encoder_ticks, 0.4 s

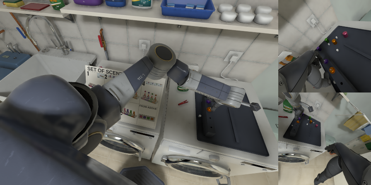R joints 95 50 -58 132 62 -101 11, 344 -343 255, 0 0 -100, 100 0 0, 96, tips 15 -12 123, 21 106 124, 4 106 125, -13 107 122, -28 104 102. L joints -5 85 -110 56 57 -64 88, 620 -41 110, 0 1 -100, -98 -21 0, 19, tips 17 -23 106, 17 -71 108, 6 -43 74, -10 -40 66, -21 -39 59. Torso joints 670. Base. Head 39 52. Camera 93 45 675, 48 39 -79, 63 -78 0
3135,2613,1393,3546,2754,896,2173,96,15,-12,123,21,106,124,4,106,125,-13,107,122,-28,104,102,1995,3016,793,2685,2700,1319,3053,19,17,-23,106,17,-71,108,6,-43,74,-10,-40,66,-21,-39,59,670,0,0,2048,2492,2639

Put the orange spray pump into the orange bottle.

3136,2611,1391,3546,2753,897,2171,96,15,-12,123,21,106,124,4,106,125,-13,107,122,-28,104,102,1989,2996,787,2667,2691,1338,3050,19,18,-23,107,17,-71,108,6,-43,74,-10,-40,65,-21,-39,59,671,0,0,2048,2492,2639
